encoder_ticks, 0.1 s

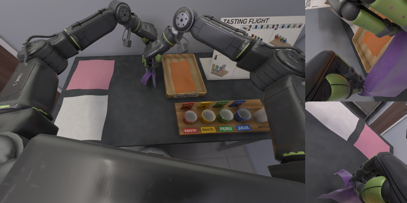R joints 85 13 -81 75 106 -67 -44, 480 79 149, 2 0 -100, -21 98 0, 0, tips 14 55 118, 21 58 126, 3 57 125, -13 53 122, -28 54 109. L joints 79 34 -73 75 86 -55 -49, 643 129 149, 41 9 -91, -22 98 0, 0, tips 14 -44 125, 24 -50 125, 4 -50 127, -13 -47 121, -28 -49 109. Torso joints 437. Base. Head 10 60. Camera 90 13 539, 49 9 -87, 17 -98 0
3010,2191,1126,2904,3258,1282,1547,0,14,55,118,21,58,126,3,57,125,-13,53,122,-28,54,109,2948,2434,1215,2898,3027,1426,1490,0,14,-44,125,24,-50,125,4,-50,127,-13,-47,121,-28,-49,109,437,0,0,2048,2162,2731

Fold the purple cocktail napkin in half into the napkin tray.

3006,2212,1131,2922,3262,1273,1545,0,20,75,105,20,36,116,4,48,120,-13,52,122,-28,55,109,2946,2426,1210,2916,3003,1438,1512,1,17,-67,116,20,-37,120,4,-43,123,-13,-47,121,-28,-50,109,437,0,0,2048,2161,2731
